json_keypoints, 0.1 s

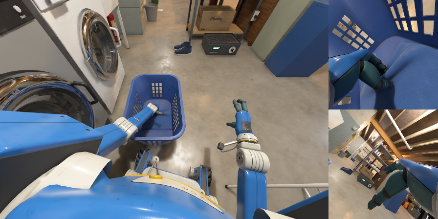R 489 -218 415, 79 4 -62, 62 3 79, 96, tips 15 -12 123, 21 106 124, 4 106 125. L 643 233 23, 1 0 -100, -99 -16 -1, 20, tips 15 -16 124, 21 -50 125, 4 -52 125. Base. Head 15 54. Camera 121 19 855, 56 15 -81, 27 -96 0
{"right": {"points": [394.1, -223.4, 489.1, 452.8, -220.1, 369.5, 524.2, -216.8, 460.9], "thumb": [15.1, -12.1, 123.1], "index": [21.2, 105.7, 124.2], "middle": [4.0, 106.4, 125.3]}, "left": {"points": [642.2, 232.6, 142.9, 623.3, 229.8, 22.8, 662.5, 236.2, 23.1], "thumb": [15.2, -16.3, 124.1], "index": [21.2, -49.9, 124.9], "middle": [4.1, -52.1, 124.7]}, "base": [0.0, 0.0, 0.000], "head": [0.269, 0.950]}

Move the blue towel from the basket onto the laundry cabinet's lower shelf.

{"right": {"points": [394.3, -223.1, 489.0, 453.0, -220.0, 369.3, 524.4, -216.6, 460.6], "thumb": [15.0, -12.0, 123.1], "index": [21.2, 105.6, 124.3], "middle": [4.0, 106.3, 125.3]}, "left": {"points": [640.7, 232.7, 140.1, 622.5, 230.2, 20.0, 659.2, 236.2, 20.1], "thumb": [15.1, -15.8, 124.7], "index": [21.2, -47.1, 124.4], "middle": [4.1, -48.1, 124.8]}, "base": [0.1, 0.0, 0.000]}
